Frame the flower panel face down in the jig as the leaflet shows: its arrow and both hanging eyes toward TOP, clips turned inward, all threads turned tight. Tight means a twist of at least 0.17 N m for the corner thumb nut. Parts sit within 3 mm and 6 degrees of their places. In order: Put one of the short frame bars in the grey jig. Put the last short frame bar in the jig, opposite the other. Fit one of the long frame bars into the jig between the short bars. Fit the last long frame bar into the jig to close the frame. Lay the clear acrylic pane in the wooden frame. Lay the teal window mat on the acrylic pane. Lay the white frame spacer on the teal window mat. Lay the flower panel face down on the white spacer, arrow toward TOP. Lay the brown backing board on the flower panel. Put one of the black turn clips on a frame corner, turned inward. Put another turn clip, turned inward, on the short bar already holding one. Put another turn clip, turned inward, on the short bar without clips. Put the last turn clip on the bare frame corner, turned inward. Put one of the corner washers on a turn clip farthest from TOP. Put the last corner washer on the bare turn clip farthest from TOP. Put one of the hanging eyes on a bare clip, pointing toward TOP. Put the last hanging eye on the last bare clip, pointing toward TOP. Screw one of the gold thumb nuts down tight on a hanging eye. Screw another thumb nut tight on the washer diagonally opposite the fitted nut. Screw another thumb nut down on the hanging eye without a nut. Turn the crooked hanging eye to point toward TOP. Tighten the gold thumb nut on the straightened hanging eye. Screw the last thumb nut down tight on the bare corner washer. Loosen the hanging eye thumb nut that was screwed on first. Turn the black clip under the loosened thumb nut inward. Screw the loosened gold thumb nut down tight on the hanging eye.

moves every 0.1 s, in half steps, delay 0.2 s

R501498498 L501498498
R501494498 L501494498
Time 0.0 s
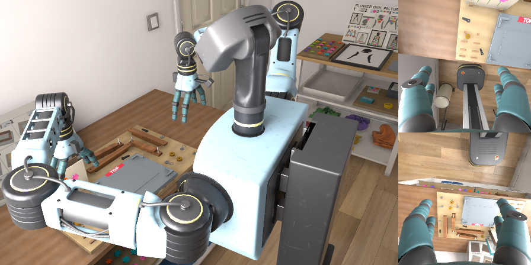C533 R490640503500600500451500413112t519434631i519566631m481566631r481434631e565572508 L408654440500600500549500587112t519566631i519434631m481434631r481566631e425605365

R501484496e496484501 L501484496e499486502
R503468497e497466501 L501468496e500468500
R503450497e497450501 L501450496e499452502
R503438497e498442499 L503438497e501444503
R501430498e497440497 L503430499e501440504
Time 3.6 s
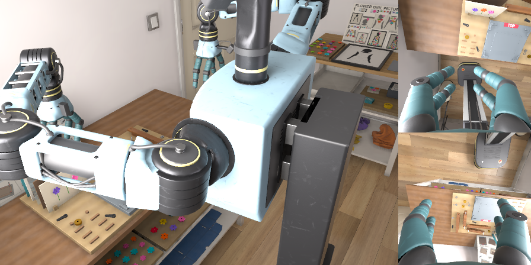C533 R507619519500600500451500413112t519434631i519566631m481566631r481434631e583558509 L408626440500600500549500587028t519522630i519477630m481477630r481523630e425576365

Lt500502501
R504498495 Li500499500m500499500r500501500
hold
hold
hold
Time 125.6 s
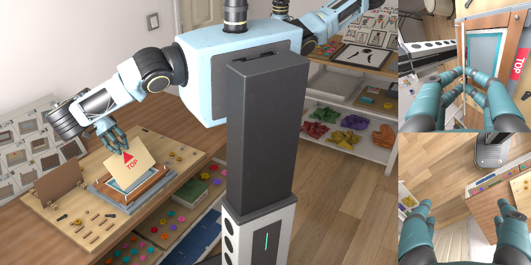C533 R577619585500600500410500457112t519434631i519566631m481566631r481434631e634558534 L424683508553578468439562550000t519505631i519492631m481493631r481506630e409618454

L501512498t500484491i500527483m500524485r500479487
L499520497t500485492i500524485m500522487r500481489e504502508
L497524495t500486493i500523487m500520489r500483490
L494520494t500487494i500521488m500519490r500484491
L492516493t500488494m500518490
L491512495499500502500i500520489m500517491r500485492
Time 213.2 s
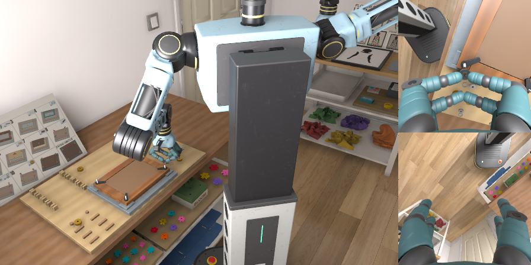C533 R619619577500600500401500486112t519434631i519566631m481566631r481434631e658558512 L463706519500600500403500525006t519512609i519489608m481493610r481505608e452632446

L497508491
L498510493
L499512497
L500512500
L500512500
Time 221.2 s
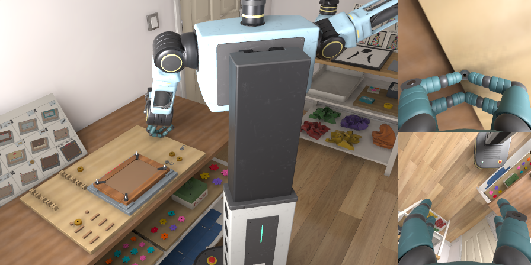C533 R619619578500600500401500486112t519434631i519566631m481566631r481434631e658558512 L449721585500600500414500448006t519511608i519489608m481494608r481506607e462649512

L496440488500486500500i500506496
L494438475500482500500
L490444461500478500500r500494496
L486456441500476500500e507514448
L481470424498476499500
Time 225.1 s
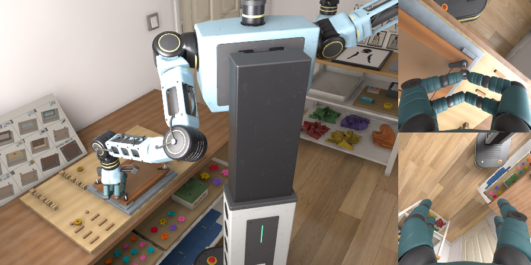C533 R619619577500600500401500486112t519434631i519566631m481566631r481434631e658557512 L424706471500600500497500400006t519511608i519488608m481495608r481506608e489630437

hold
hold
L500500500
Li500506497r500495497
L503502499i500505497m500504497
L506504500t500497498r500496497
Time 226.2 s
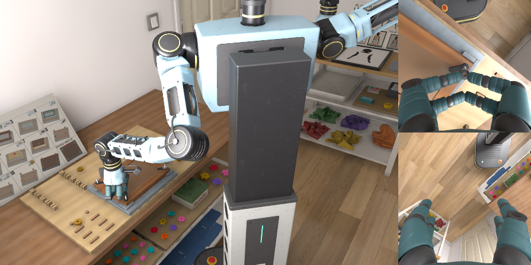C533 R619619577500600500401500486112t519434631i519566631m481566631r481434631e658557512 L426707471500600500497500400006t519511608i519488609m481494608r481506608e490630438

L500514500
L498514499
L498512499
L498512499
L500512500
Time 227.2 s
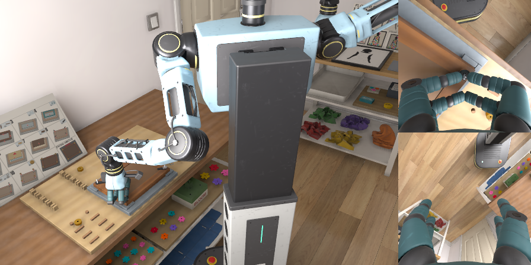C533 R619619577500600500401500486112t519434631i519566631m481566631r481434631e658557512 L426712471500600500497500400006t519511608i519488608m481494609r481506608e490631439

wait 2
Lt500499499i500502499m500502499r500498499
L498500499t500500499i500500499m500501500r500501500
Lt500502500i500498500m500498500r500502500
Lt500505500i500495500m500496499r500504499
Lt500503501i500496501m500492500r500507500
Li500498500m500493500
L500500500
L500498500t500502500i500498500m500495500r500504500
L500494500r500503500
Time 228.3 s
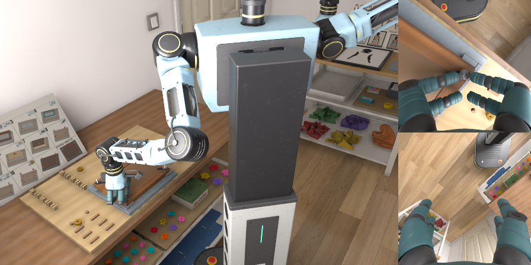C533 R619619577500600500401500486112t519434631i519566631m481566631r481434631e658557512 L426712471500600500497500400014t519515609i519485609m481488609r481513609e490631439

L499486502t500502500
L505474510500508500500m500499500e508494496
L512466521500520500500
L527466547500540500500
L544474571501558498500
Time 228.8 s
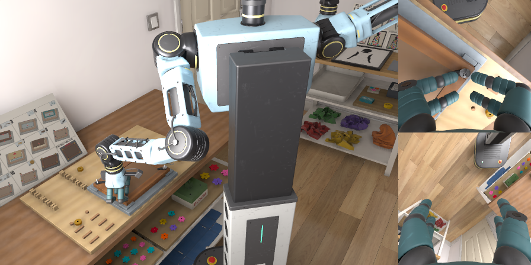C533 R619619577500600500401500486112t519434631i519566631m481566631r481434631e658557512 L426710472500600500496500400018t519517609i519483609m481483609r481517609e490630438

L558484599501574498500
L569494616501584498500
L574500626501590498500e457520509
L577500629503594499500
L577500629503594499500
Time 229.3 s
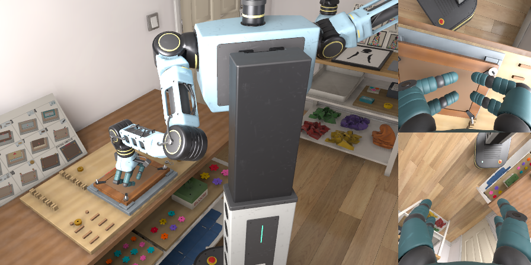C533 R619619577500600500401500486112t519434631i519566631m481566631r481434631e658557512 L436704488500600499454499411018t519517609i519483609m481483609r481517609e487629436

L577500629503594499500
L578500627501594498500e420554564
L578500627501594498500e422558584
L577500629501592498500e429558601
L575500628501592498500e436554616
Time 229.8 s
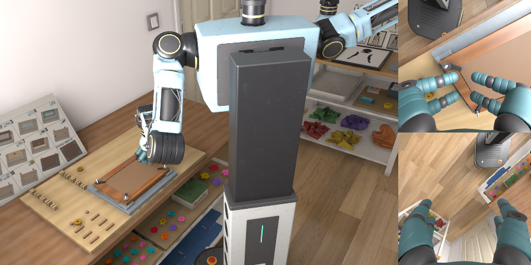C533 R619619577500600500401500486112t519434631i519566631m481566631r481434631e658557512 L453705516499600500407499463018t519517609i519483609m481483609r481517609e473637444

L575498628501594498500e449548628
L574500626501592498500e463540635
L569508616501584498500e478530630
L557520601501572498500e490520613
L541538573503554499500
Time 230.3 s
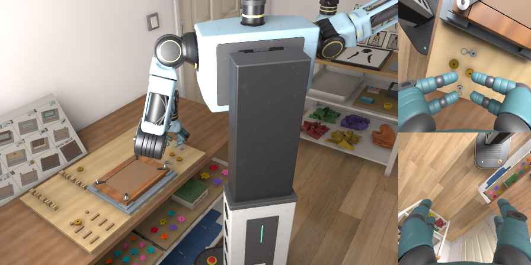C533 R619619578500600500401500486112t519434631i519566631m481566631r481434631e658557512 L472705547499600499408499539018t519517609i519483609m481483609r481517609e459650475

L527548547503536497500
L514548521
L506538508
L500522500
L498510499
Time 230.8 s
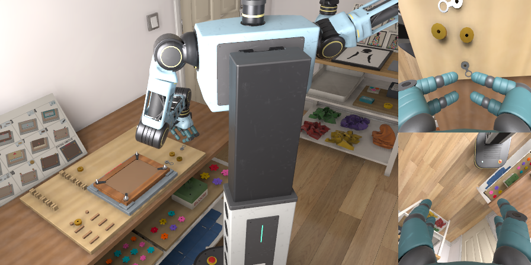C533 R619619578500600500401500486112t519434631i519566631m481566631r481434631e658557512 L479713560499600499425500566018t519517609i519483609m481483609r481517609e459652487

L498502499500500500500
hold
hold
L499506497
L499514497
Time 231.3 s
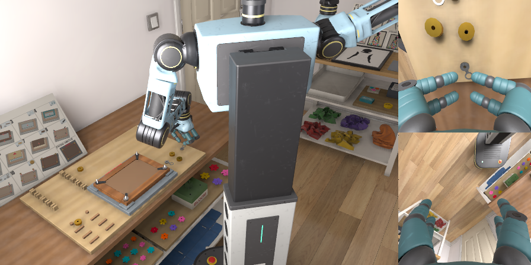C533 R619619578500600500401500486112t519434631i519566631m481566631r481434631e658557512 L479715560500600500425500566018t519517609i519483609m481483609r481517609e459652487

L499524497
L497530497
L497530497
L499526497
L499516497
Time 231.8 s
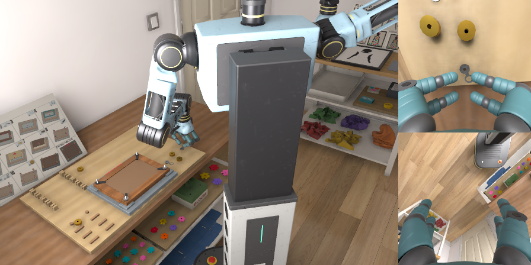C533 R619619578500600500401500486112t519434631i519566631m481566631r481434631e658557512 L479719560500600500425500566018t519517609i519483609m481483609r481517609e460652487

L499508497
L499504497
hold
Lt500495500i500505500m500505500r500495500
hold
Lt500495500
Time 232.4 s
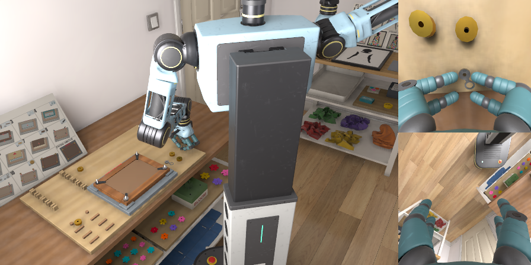C533 R619619578500600500401500486112t519434631i519566631m481566631r481434631e658557512 L479723560500600500425500566018t519517609i519483609m481483609r481517609e460652488

Li500505500m500505500r500495500
Lt500501500i500499500m500505500r500495500
Lm500505500r500495500
Lm500505500r500495500
Lm500505500r500496500
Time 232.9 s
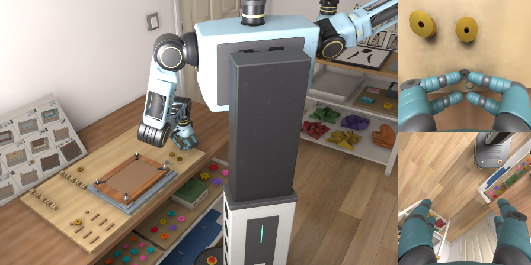C533 R619619578500600500401500486112t519434631i519566631m481566631r481434631e658557512 L479722560500600500425500566009t519513609i519487609m481490609r481510609e460652488

Lt500499499i500502499m500501499r500499499
Lt500497499i500505498m500502498r500498498
Lm500502497r500498497
Lr500497498
Lt500498499
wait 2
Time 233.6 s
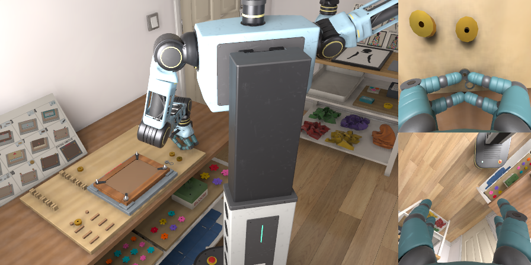C533 R619619578500600500401500486112t519434631i519566631m481566631r481434631e658557512 L479722560500600500425500566007t519511608i519488608m481493608r481506608e460652488

L499492497t500498499i500504498m500504498r500496498
L499482497501496498500t500497499i500505498m500505497r500496497
L499458497501484498500i500505497r500495497
L497438497500468500500t500496498i500506496m500506496r500494496e511504485
L484424492500452500500e517504480
L465424486500438500500
L430442475500430500500
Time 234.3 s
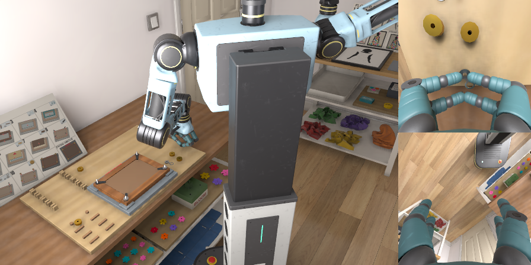C533 R619619578500600500401500486112t519434631i519566631m481566631r481434631e658558512 L479715560500600500418500557006t519511608i519489608m481494608r481505608e461652485

L402462465499426502500
L375482456499424502500e496492454
L362492452499424502500e497492457
L357498448500424500500e499492464
L357500448499426502500e496492473
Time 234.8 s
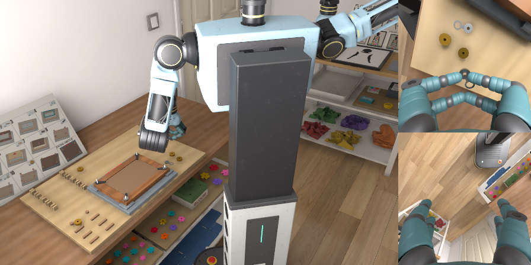C533 R619619578500600500401500486112t519434631i519566631m481566631r481434631e658558512 L464705555500600500401500513006t519511608i519489608m481494608r481505608e461651478

L367502451499432502500e495494484
L384504457499440502500e494496494
L414506467499456502500e496498499
L444506477499470502500
L470504488
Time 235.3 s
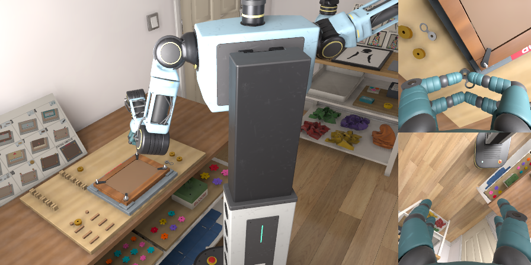C533 R619619578500600500401500486112t519434631i519566631m481566631r481434631e658558512 L435705544501600500408501461006t519511608i519489608m481494608r481505608e460650472

hold
L496500499499498502500
hold
hold
hold
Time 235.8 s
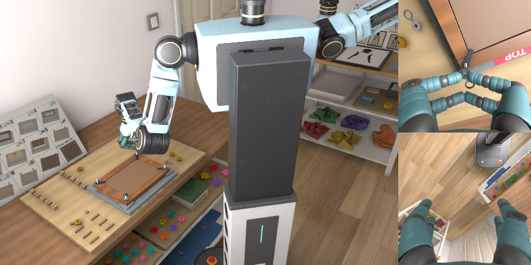C533 R619619578500600500401500486112t519434631i519566631m481566631r481434631e658557512 L428706542500600500414500449006t519511608i519489608m481494608r481505608e460650472

L499502496i500505497m500505497r500496497
L501504492500498500500t500497498m500504497
L501506490500496500500i500504498m500504498r500496498
L501506490r500497498
L503508492500496500500m500503498
L502510494t500498499
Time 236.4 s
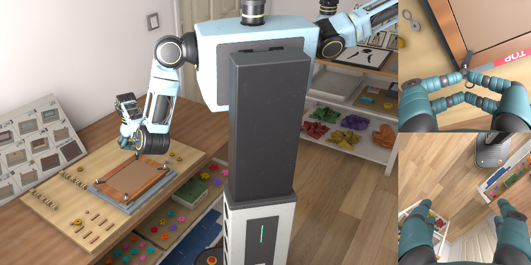C533 R619619578500600500401500486112t519434631i519566631m481566631r481434631e658557512 L428707541500600500414500448006t519511608i519489608m481494608r481506608e460650472

L501510496
L499510497
L499512497r500497498
L499512497
L501512498
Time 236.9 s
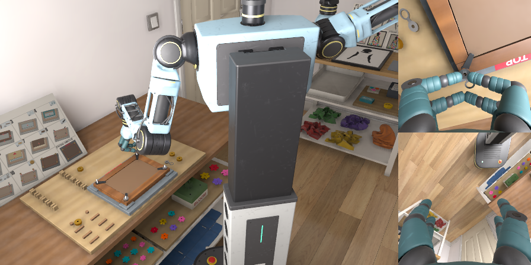C533 R619619578500600500401500486112t519434631i519566631m481566631r481434631e658557512 L428709540500600500415500447006t519511608i519489609m481494608r481506608e461650472

L501510498
L501510498
L499510497
hold
hold
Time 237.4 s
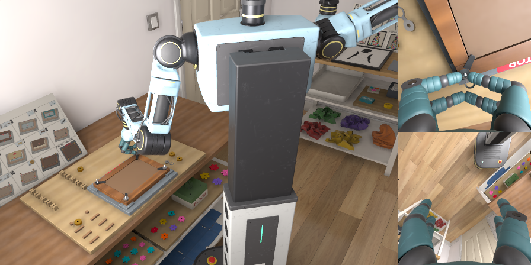C533 R619619578500600500401500486112t519434631i519566631m481566631r481434631e658557512 L428711540500600499415500447006t519511608i519489608m481494608r481506608e461650472

Lm500503498
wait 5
L500498500i500503498
Lt500499499i500501499m500501499r500499499
Lt500501500i500499500m500499500r500501500
L499498497t500503500i500497500m500497500r500503500
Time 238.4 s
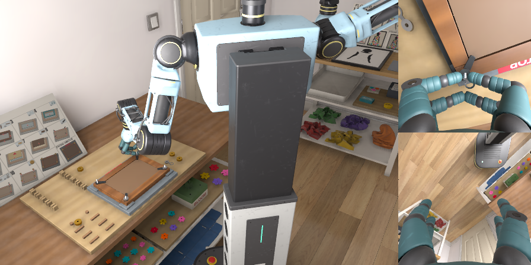C533 R619619578500600500401500486112t519434631i519566631m481566631r481434631e658557512 L428712540500600499415499447006t519511608i519489608m481494608r481506608e461650472

Lt500505500i500495500m500496500r500504500
Lt500502500i500497500m500493500r500507500
hold
Lr500505500
Lt500500501
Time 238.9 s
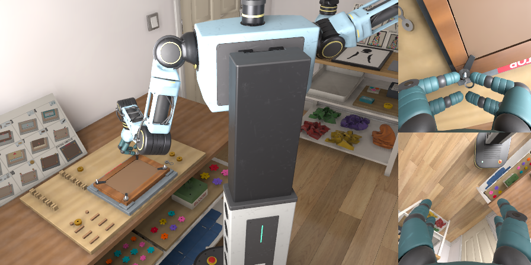C533 R619619578500600500401500486112t519434631i519566631m481566631r481434631e658557512 L428712540500600500415500447014t519515608i519485609m481488609r481511609e461650472

Li500500501
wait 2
L499494496
L501486496500502500500
L508474496500510500500
L518466497501524498500
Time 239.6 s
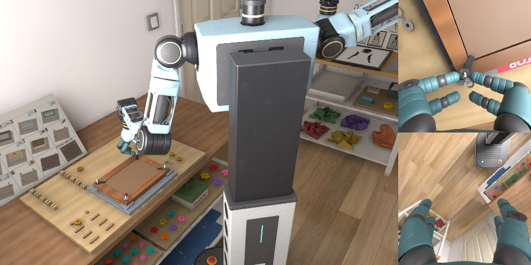C533 R619619578500600500401500486112t519434631i519566631m481566631r481434631e658557512 L428711540500600500415499447014t519515609i519485609m481485609r481515609e461650471

L537466496501548498500
L557472494500572500500
L582484489500596500500
L599492489500612500500e468474462
L609498488499620497500e465474472
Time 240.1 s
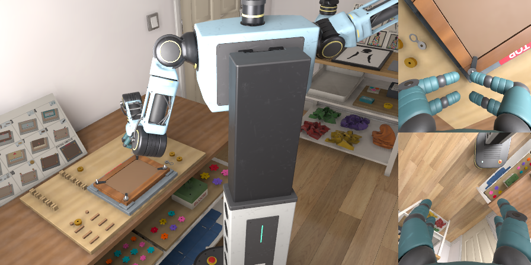C533 R619619578500600500401500486112t519434631i519566631m481566631r481434631e658557512 L435705539499600500403499476014t519515609i519485609m481485609r481515609e459648467

L609502488499620497500e461476483
L601512489499610497500e461480496
L586524489501594498500e467486504
L561540493501568498500e480494508
L538550494501542498500e492502510
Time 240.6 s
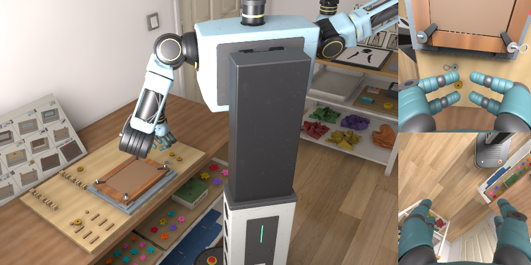C533 R619619577500600500401500486112t519434631i519566631m481566631r481434631e658557512 L458705537499600500419499558014t519515609i519485609m481485609r481515609e451642462

L518548497501522498500e501504509
L507538498
L501522498501502498500
hold
hold
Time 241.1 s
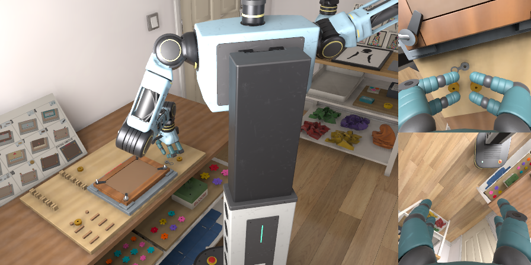C533 R619619578500600500401500486112t519434631i519566631m481566631r481434631e658557512 L465715537499600500437500577014t519515609i519485609m481485609r481515609e449642464

hold
L501502498504500493500
L499504497511500487500
L499508497521500473500
L497512497528500465500
L495514496531500464500
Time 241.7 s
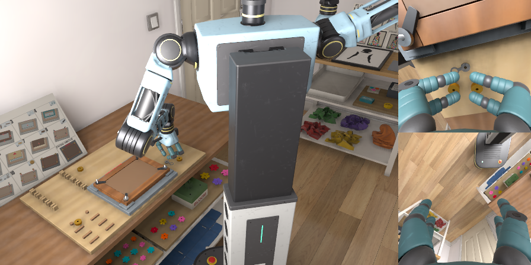C533 R619619578500600500401500486112t519434631i519566631m481566631r481434631e658557512 L465716537503600502436500577014t519515609i519485609m481485609r481515609e449642463

L495516496527500471500
L497514497517500480500
L499514497e504498493
L498510499
L500508500t500495500i500505500m500505501r500495501
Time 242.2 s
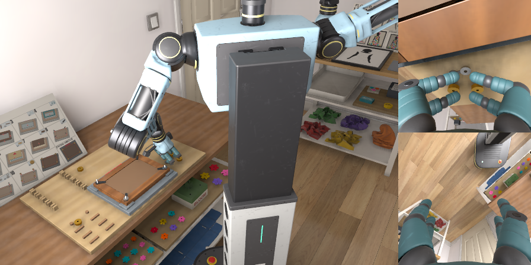C533 R619619577500600500401500486112t519434631i519566631m481566631r481434631e658557512 L465719537525595520437500577014t519515609i519485609m481485609r481515609e446636456

hold
Lt500495499i500505499m500505500r500495500
Lt500501500i500500499m500505500r500495500
L499502497t500501500m500505500r500495500
Lm500505500r500495500
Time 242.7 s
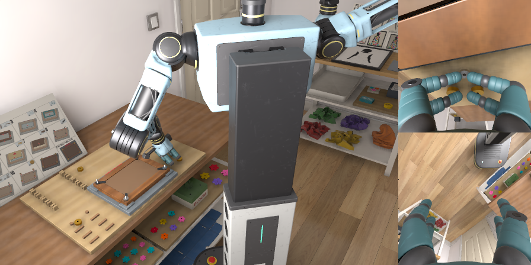C533 R619619577500600500401500486112t519434631i519566631m481566631r481434631e658557512 L465720537526594521437500577006t519511609i519488609m481490609r481511609e447637456

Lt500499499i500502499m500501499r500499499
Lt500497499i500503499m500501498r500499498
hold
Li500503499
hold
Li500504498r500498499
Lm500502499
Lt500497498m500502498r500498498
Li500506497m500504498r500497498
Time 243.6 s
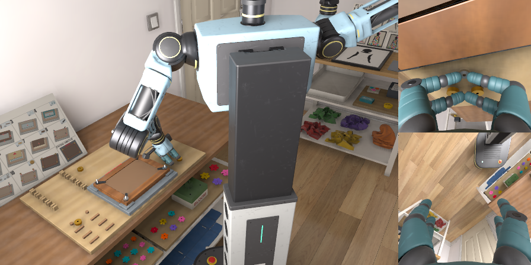C533 R619619577500600500401500486112t519434631i519566631m481566631r481434631e658557512 L465720537526594521437500577006t519511609i519488609m481494608r481507608e447637456

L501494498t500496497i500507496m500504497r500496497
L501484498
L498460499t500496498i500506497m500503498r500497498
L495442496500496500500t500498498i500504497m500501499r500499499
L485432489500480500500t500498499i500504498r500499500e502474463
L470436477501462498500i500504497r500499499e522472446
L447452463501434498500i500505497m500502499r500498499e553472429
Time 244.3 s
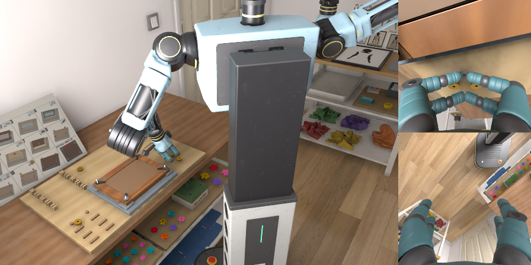C533 R619619578500600500401500486112t519434631i519566631m481566631r481434631e658557512 L464715537526594521436500577006t519511609i519488609m481494608r481507608e446634454

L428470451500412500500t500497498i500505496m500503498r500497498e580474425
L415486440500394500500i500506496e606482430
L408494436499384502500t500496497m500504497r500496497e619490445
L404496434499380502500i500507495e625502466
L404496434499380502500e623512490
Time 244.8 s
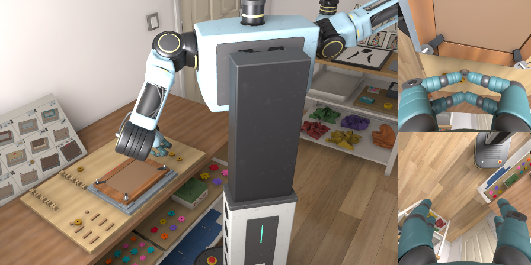C533 R619619577500600500401500486112t519434631i519566631m481566631r481434631e658557512 L451705528511594533404501529006t519511609i519488609m481494608r481507608e462629438

L404498434499380502500e616524511
L404498434499380502500e605534533
L403498436497378501500e589544551
L403498436497378501500e568552567
L403498438497378501500
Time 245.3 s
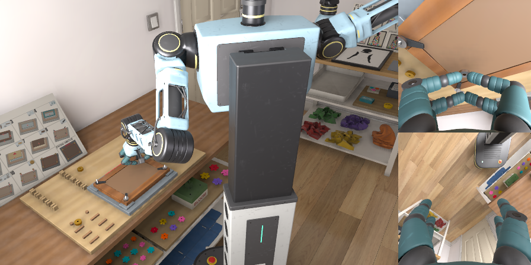C533 R619619577500600500401500486112t519434631i519566631m481566631r481434631e658558512 L431704515484594531413501452006t519511609i519488609m481494608r481506608e482632438

L404498439499380502500
L404498439497380501500
L404500439497380501500
L409500444497388501500
L420502450497402501500
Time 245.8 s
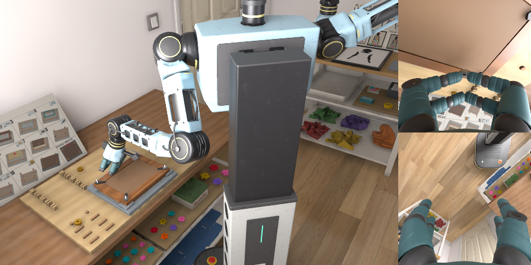C533 R619619577500600500401500486112t519434631i519566631m481566631r481434631e658557512 L410703501467594507483501401006t519511609i519488609m481494608r481506608e490643453

L442504464497428501500
L464506475497452501500
L483504488
L492502493499490502500
Lt500497499i500505497m500502499r500498499
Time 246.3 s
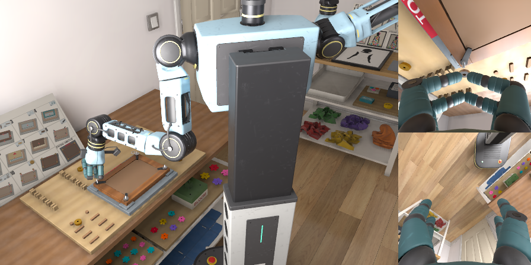C533 R619619578500600500401500486112t519434631i519566631m481566631r481434631e658557512 L395703491470594484547500412006t519511609i519488609m481494608r481506608e480651468

Lt500498499i500504497m500501500r500499500
L500500500
hold
Lm500501499r500499499
L500500500499498502500
